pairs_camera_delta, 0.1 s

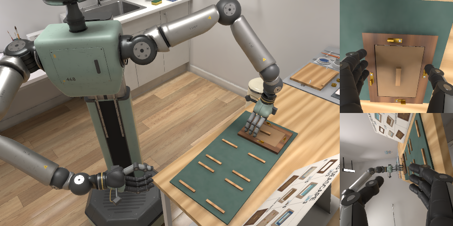R -77 223 945, 98 -9 19, -5 77 63, 49, tips 0 -34 145, 23 33 147, 0 33 147, -23 33 147. L 416 55 1237, -3 74 68, 70 -47 54, 112, tips 0 66 145, 23 -63 147, 0 -64 147, -23 -64 147. Base. Camera 904, -6 -77 -63

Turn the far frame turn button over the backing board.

R: position x=+0 y=+0 z=+0 grip=+1 thumb thumb_x=+0 thumb_y=+0 thumb_z=+0 index index_x=+0 index_y=+0 index_z=+0 middle middle_x=+0 middle_y=+0 middle_z=+0 ring ring_x=+0 ring_y=+0 ring_z=+0 | L: position x=+0 y=-3 z=-8 rotation rx=+0.2 ry=+6.6 rz=+4.6 grip=-18 thumb thumb_x=+0 thumb_y=-8 thumb_z=+0 index index_x=+0 index_y=+11 index_z=+0 middle middle_x=+0 middle_y=+11 middle_z=+0 ring ring_x=+0 ring_y=+11 ring_z=+0 | base forward=+0 left=+0 turn_left=+0.0
